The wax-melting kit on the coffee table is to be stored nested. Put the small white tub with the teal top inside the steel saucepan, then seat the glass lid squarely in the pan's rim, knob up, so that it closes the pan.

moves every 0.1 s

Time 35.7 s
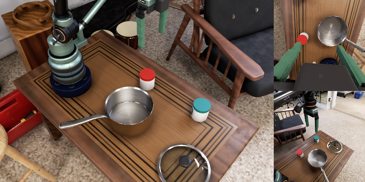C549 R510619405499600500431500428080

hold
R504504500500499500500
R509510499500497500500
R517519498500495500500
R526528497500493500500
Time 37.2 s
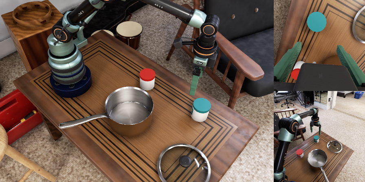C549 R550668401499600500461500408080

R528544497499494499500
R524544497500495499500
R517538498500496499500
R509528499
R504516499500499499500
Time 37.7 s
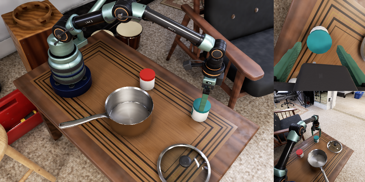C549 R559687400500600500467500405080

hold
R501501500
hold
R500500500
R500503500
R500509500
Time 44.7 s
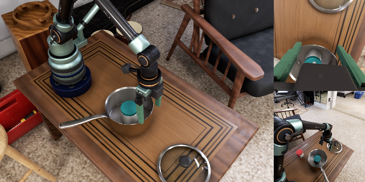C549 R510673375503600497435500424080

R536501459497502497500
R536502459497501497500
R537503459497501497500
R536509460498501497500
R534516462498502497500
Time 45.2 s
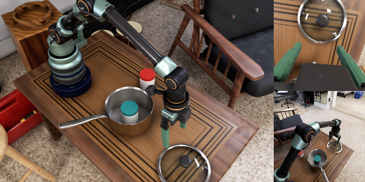C549 R529676354507600494434500425080

R528526469
R521532477498501498500
R513531486
R507523493
R503512497
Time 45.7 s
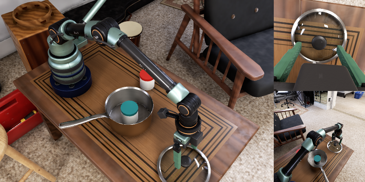C549 R536689345509599492433500426080

R501505499
hold
hold
R500504500
R500510500
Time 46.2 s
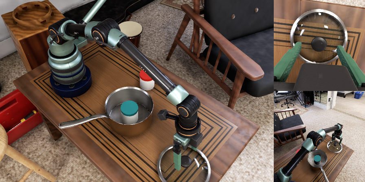C549 R537691345509599492433500426080

R501517500501500501500
R502519499
R502517499
R501513499
R500507499
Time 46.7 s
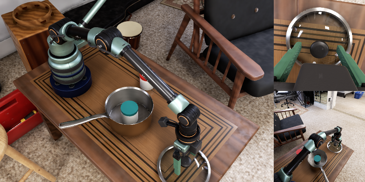C549 R537699345508599493433500426080

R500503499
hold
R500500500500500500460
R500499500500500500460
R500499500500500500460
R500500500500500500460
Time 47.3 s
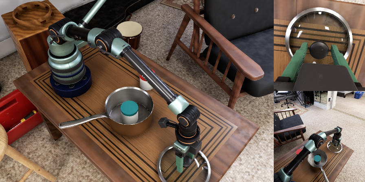C549 R537700344508599493433500426041

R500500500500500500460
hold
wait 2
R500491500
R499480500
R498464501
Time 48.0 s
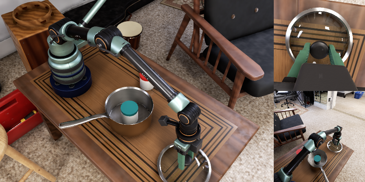C549 R537696345508599493433500426040

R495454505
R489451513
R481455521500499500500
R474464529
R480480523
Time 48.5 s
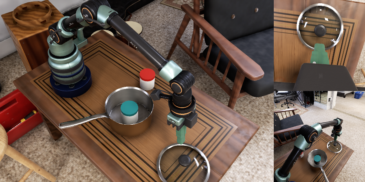C549 R530673353509599492433500425000

R491494510
hold
hold
R504503495500500500540
R509507490500500500540
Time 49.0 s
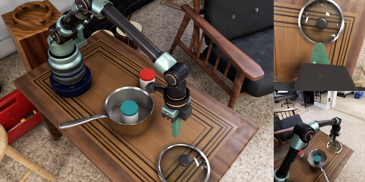C549 R528672354509599492433500425000

R514516485501500501540
R516525482501500501540
R515532484500500500540
R511534488
R507529493
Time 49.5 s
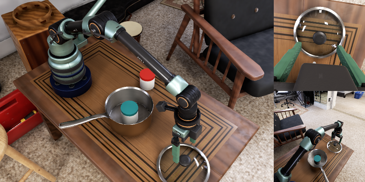C549 R535685347508599493433500425080

R504521496
R502511498
hold
hold
hold
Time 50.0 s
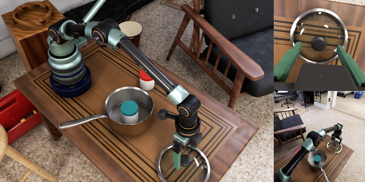C549 R536691346508599493433500425080

R500504500
R501509500
R501515500
R502518499
R502517499
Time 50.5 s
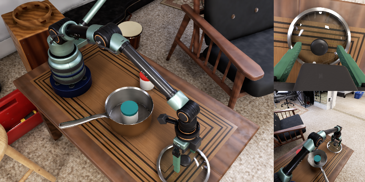C549 R537697346508599493433500425080

R501512499
R501507499
hold
R500500500
R500500500500500500460
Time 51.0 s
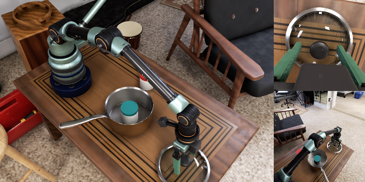C549 R537700345508599493433500425080

R500500500500500500460
R500500500500500500460
R500500500500500500460
R500500500500500500490
R500500500500500500490
R500500500500500500490
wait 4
R500491500
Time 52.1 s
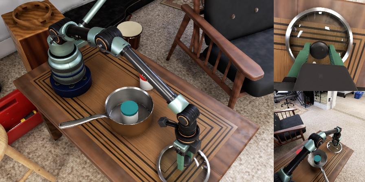C549 R537700345508599493433500425040

R499480500
R498464502
R495454505
R489450512
R482453520
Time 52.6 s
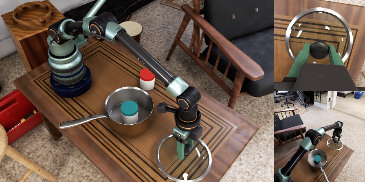C549 R534682348508599493433500425040

R474462529
R469471535501499501500
R465482539501498501500
R463489541
R461496542500498500500
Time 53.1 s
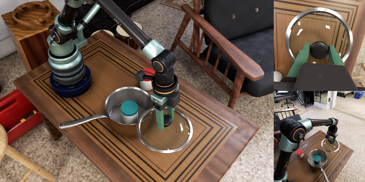C549 R518668366508599493435500424040

R461500542
R461501542501498501500
R462502542501498501500
R464503540501497501500
R467506537501497501500
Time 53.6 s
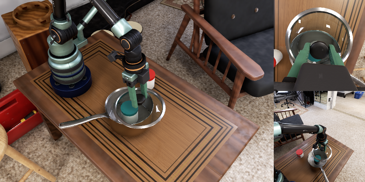C549 R498668387509599493437500422040

R475509528
R484510518
R493507508500499500500
R498502502500499500500
hold
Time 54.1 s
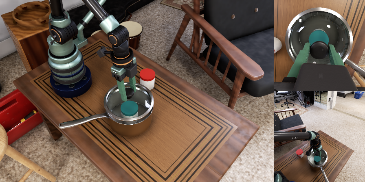C549 R491672396509599493439500420040

R500499500
R500500500
R500504500
R500508500
R500509501
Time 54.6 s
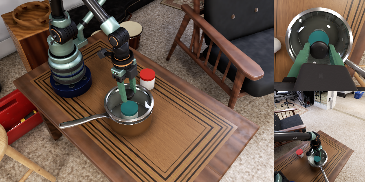C549 R491674396508599494439500420040

R500509501
R500508500
R500506500
hold
R500500500
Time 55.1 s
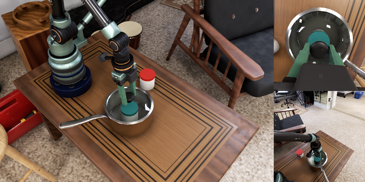C549 R491678396508599494439500421040

hold
hold
R500499500
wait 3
R500500500500500500540
hold
hold
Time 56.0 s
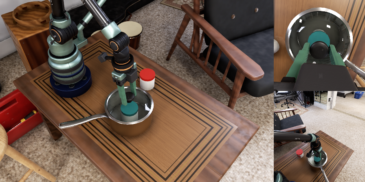C549 R491678396508599494439500420058

hold
hold
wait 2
R500494500
R500485500
R500472500
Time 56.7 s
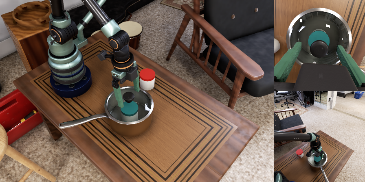C549 R491675396508599494439500420080

R500460500
R499454500
R499454500
R500462500
R500473500
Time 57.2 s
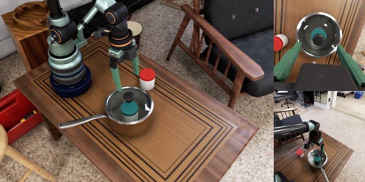C549 R491653396509599493439500420080

R500485501
hold
hold
hold
hold
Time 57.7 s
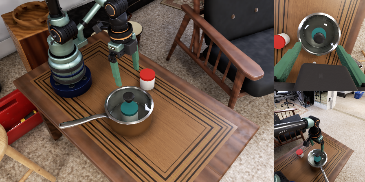C549 R491649396508599494439500420080

hold
hold
hold
hold
hold
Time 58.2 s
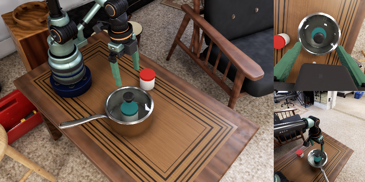C549 R491649396508599494439500420080

done
